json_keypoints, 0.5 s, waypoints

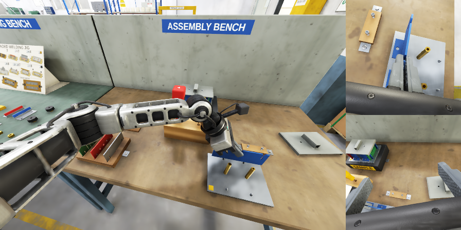R 376 -398 342, 83 15 -54, 17 -98 0, 110. L 375 -191 78, -11 -69 -72, -99 17 -1, 3. Base. Camera 126 4 420, 78 4 -63, 5 -100 0
{"right": {"points": [276.3, -415.6, 406.6, 364.3, -334.0, 341.7, 386.9, -462.0, 341.5]}, "left": {"points": [388.6, -109.1, 164.2, 363.7, -189.5, 77.9, 386.2, -193.4, 78.1]}, "base": [0.0, 0.0, 0.000]}

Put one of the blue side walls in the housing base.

{"right": {"points": [275.2, -416.1, 406.8, 363.3, -334.5, 341.8, 385.9, -462.5, 341.7]}, "left": {"points": [386.8, -108.9, 148.9, 363.3, -189.7, 62.8, 383.2, -193.0, 62.8]}}
